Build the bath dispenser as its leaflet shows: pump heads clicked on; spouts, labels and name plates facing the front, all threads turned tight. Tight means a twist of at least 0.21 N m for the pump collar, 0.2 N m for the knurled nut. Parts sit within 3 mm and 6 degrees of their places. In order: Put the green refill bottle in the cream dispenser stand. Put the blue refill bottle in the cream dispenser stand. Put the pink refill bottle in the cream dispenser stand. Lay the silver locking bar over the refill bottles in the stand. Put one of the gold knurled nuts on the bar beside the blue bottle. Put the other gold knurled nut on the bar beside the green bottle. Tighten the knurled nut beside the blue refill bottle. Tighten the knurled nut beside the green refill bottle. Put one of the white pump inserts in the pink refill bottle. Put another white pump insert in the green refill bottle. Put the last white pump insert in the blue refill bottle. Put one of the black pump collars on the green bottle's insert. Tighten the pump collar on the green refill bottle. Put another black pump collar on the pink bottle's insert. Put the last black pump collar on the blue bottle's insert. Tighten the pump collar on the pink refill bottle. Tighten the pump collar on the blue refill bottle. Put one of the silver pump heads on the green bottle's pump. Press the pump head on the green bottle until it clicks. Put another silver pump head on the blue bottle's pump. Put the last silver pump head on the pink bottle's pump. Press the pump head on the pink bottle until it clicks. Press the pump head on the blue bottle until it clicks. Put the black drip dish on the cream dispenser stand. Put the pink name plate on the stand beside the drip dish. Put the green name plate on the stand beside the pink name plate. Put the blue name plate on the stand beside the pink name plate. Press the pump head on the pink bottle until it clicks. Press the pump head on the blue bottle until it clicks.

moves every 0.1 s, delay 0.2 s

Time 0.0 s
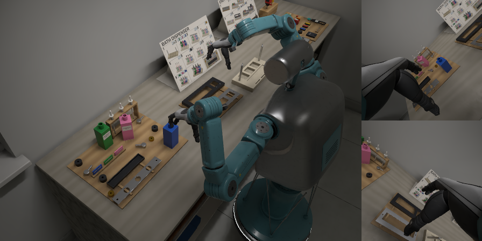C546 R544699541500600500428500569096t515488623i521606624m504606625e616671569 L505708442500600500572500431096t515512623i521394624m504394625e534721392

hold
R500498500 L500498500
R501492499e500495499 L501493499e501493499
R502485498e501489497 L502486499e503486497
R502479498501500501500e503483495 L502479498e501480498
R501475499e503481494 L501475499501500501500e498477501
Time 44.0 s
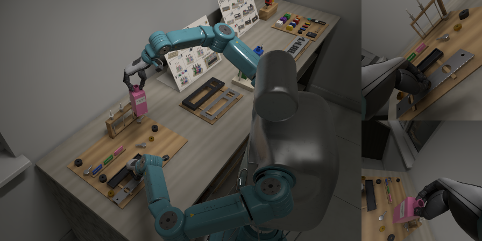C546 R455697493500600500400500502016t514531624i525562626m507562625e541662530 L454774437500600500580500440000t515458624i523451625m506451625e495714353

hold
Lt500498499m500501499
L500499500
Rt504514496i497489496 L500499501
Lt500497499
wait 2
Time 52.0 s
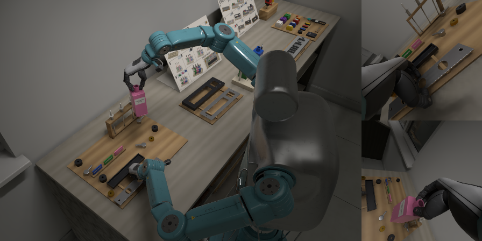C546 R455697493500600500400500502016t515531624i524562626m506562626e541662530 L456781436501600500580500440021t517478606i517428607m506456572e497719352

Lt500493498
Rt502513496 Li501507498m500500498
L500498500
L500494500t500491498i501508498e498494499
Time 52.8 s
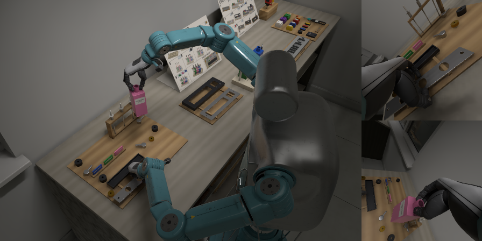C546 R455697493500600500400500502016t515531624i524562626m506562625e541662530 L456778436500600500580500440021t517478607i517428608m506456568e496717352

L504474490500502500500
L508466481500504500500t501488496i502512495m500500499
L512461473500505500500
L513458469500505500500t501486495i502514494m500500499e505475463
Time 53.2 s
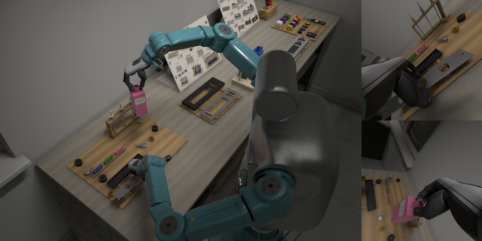C546 R455697493500600500400500502016t515531624i524562626m506562625e541662530 L457769433500600500579500438021t516478607i517428608m506455566e495713349

L514458467500505500500e507473463
L515459466500505499500
L515460466500505499500t501485495i503515494m500500498
L515460466500505500500
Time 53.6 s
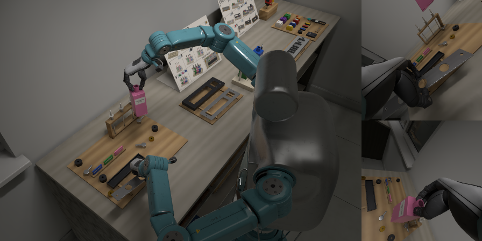C546 R455697493500600500400500502016t515531624i524562626m506562625e541662530 L463751420500600500574501433021t516478607i517428608m506455565e497704333

L514464468499505500500
Rt501513496 L512471473499504499500
L508480482
hold
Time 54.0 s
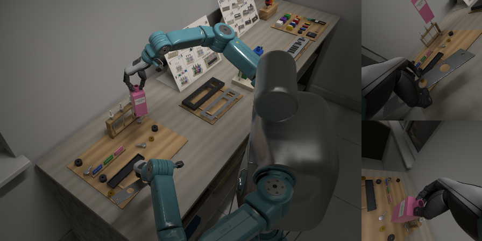C546 R455697493500600500400500502016t515531624i524562626m506562625e541662530 L469736406499600500569501428021t516478607i518428608m506455563e504695319

hold
hold
L500499500
B499498500
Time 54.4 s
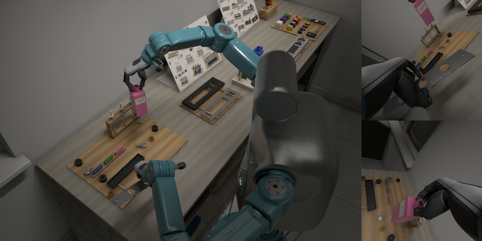C546 R455697493500600500400500502016t514531624i524562626m506562626e541662530 L470732403500600500568500427021t516478607i518428608m506455563e507693315

B497492499
B494483497
B490474496
B486467495
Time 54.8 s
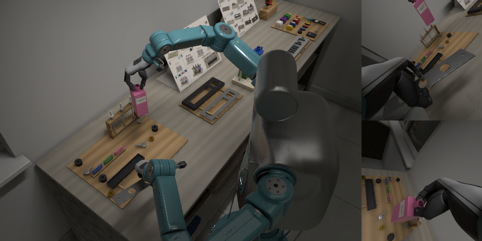C546 R456697495500600500400500502016t514531624i524562626m506562626e542662531 L471732404500600500568500427021t516478607i518428608m506455563e507693316

B484460494
B481453492
L500500501 B479447492
B477443491
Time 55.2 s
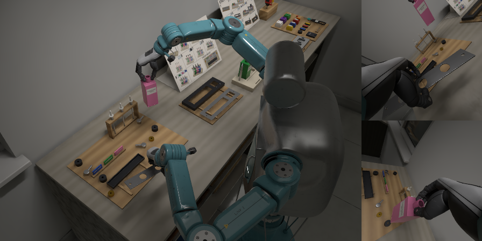C546 R468697511500600500400500504016t514531624i524562626m506562626e552662544 L481732421500600500567500426021t516478607i518428608m506455563e514693330

B476440491
B476438490
B475438490
B475438490
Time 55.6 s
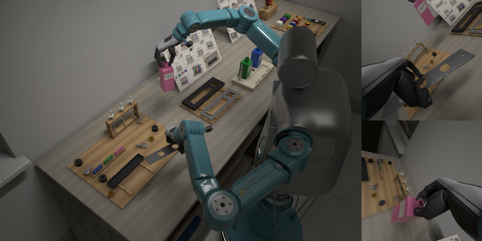C546 R486697538500600500400500507016t514531624i524562626m506562626e571662568 L497732447500600500565500424021t516478607i518428608m506455563e527693354

B476440491
Rt502514496m501496499 B477443491
B478447491
B481451492
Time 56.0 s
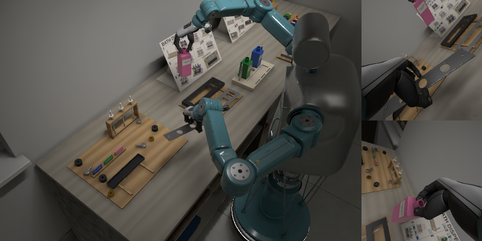C546 R507697566500600500400500510016t514531624i524562626m506562626e593662593 L515732474500600500562500422021t516478607i518428608m506455563e542693381

B484457494
Rt503513496m500497498 B486465495
B489473496
B492480497
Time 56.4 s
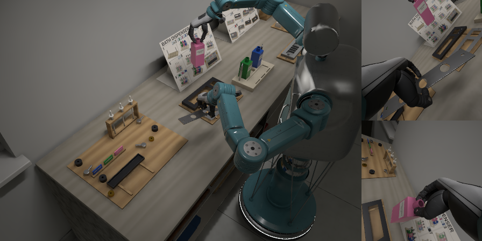C546 R523697586500600500401500512016t513531624i524562626m507562626e611662612 L529732495500600500561500421021t516478607i518428608m506455563e555693402

B495489498
B498495499
B499493499
Rt503514496 B497485498
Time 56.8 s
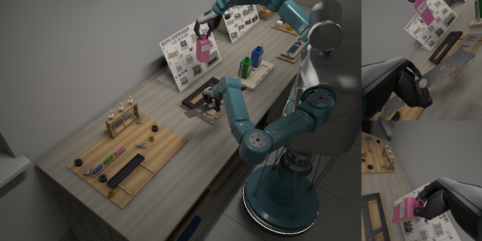C546 R529697594500600500401500513016t514531624i524562626m507562625e618662620 L534732502500600500560500420021t516478607i518428608m506455563e561693410

B494476496
B491466495
B489458494
B487452493
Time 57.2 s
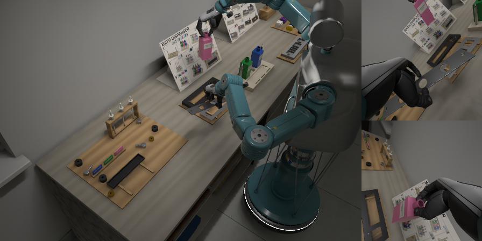C546 R534697601500600500401500514016t514531624i524562626m507562625e622662626 L538732509500600500559500419021t516478607i518428608m506455563e563693416

Lt502484494 B486446492
B485441492
B484438491
B484436490
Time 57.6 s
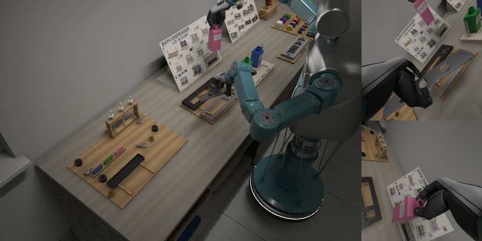C546 R549697623500600500401500516016t514531624i524562626m507562625e637662644 L551732531500600500557500418021t517478607i518428608m506455563e574693436

B483435490
B483435491
B484437491
Rt504515496 B484440491
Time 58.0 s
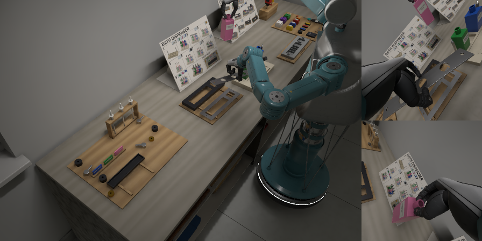C546 R569697651500600500402500519016t514531624i524562626m507562625e658662670 L569732559500600500555500416021t517478607i518428608m506455563e588693463

B485443492
B487448493
B489455493
B490462494
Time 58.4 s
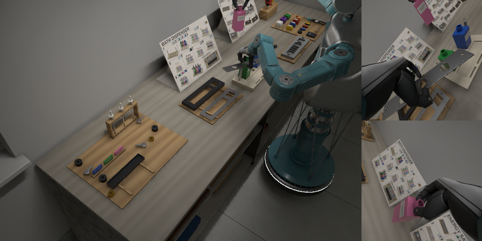C546 R589697676500600500402500522016t515531624i524562626m507562625e678662693 L586732584500600500553500415021t517478607i518428608m506455563e603693488

B492469496
B494478497
B497487498
hold
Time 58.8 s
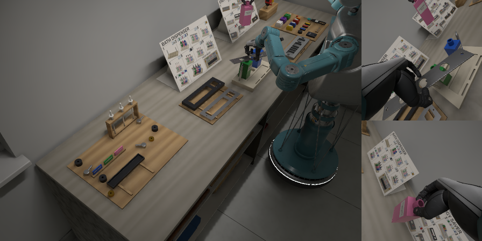C546 R601697691500600500403500523016t515531624i524562626m507562625e691662708 L596732599500600500551500414021t517478607i518428608m506455563e613693505

hold
hold
hold
hold
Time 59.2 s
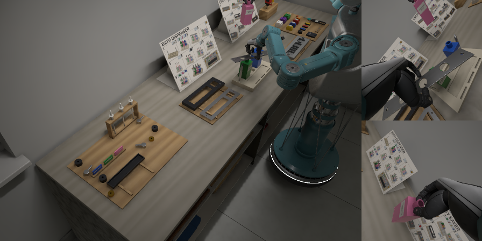C546 R602697692500600500403500523016t515531624i524562626m507562625e694662711 L597732601500600500551500414021t517478607i518428608m506455563e614693508

hold
hold
R501497487500497500500
R503495472500493500500
